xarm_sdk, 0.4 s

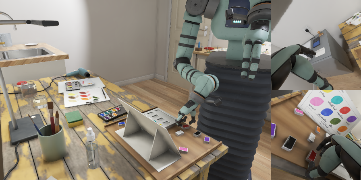R 373 -168 768, 0 0 -100, 75 -66 0, 22, tips 13 15 90, 13 63 91, 5 36 63. L 566 -2 1090, 0 0 -100, -100 0 0, 81, tips 13 10 103, 18 -89 104, 3 -89 105. Base. Camera 1067 -34 1209, -81 -44 -37, -48 88 -1
right.set_servo_cartesian([372.8, -167.7, 768.3, 179.9, -0.1, 48.9])
right.set_gripper_position(231)
right.move_thumb(13.1, 15.2, 90.4)
right.move_index(13.5, 63.1, 91.4)
right.move_middle(5.1, 36.5, 62.6)
left.set_servo_cartesian([565.8, -2.4, 1089.6, 179.8, 0.1, -90.0])
left.set_gripper_position(850)
left.move_thumb(12.7, 10.3, 103.3)
left.move_index(17.8, -89.0, 104.3)
left.move_middle(3.4, -89.5, 105.3)
base.move(0.0, 0.0, 0.0)

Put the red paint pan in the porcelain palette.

right.set_servo_cartesian([373.5, -167.2, 758.5, 180.1, 0.2, 49.2])
right.set_gripper_position(230)
right.move_index(13.3, 63.2, 91.4)
right.move_middle(5.2, 36.1, 62.7)
base.move(0.1, 0.0, 0.0)
